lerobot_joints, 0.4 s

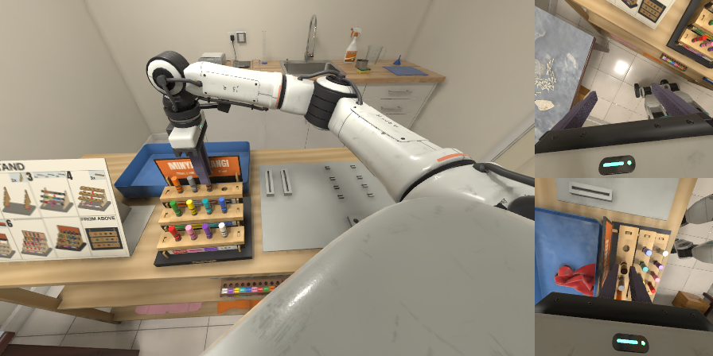R joints 90 25 -80 79 -92 100 -4, 529 -127 203, 0 0 -100, -84 54 0, 25. L joints 115 67 -87 110 -71 111 -133, 380 330 324, 0 0 -100, 0 -100 0, 128. Torso joints 385. Base. Head -37 45. Camera 135 -49 556, 56 -43 -71, -60 -80 0
{"right_j1.pos": 90.0, "right_j2.pos": 25.2, "right_j3.pos": -80.3, "right_j4.pos": 79.4, "right_j5.pos": -91.6, "right_j6.pos": 99.5, "right_j7.pos": -3.5, "right_grip.pos": 19, "left_j1.pos": 115.3, "left_j2.pos": 67.1, "left_j3.pos": -87.0, "left_j4.pos": 109.9, "left_j5.pos": -70.9, "left_j6.pos": 110.9, "left_j7.pos": -133.4, "left_grip.pos": 100, "t1.pos": 385.0, "forward.pos": 0.0, "left.pos": 0.0, "turn_left.pos": 0.0, "pan.pos": -37.1, "tilt.pos": 45.0}

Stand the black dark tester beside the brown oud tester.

{"right_j1.pos": 91.7, "right_j2.pos": 32.3, "right_j3.pos": -78.2, "right_j4.pos": 88.8, "right_j5.pos": -88.7, "right_j6.pos": 102.6, "right_j7.pos": -0.8, "right_grip.pos": 19, "left_j1.pos": 115.3, "left_j2.pos": 67.1, "left_j3.pos": -87.0, "left_j4.pos": 109.9, "left_j5.pos": -70.9, "left_j6.pos": 110.9, "left_j7.pos": -133.3, "left_grip.pos": 100, "t1.pos": 385.0, "forward.pos": -0.2, "left.pos": 0.0, "turn_left.pos": 0.0, "pan.pos": -37.0, "tilt.pos": 45.0}
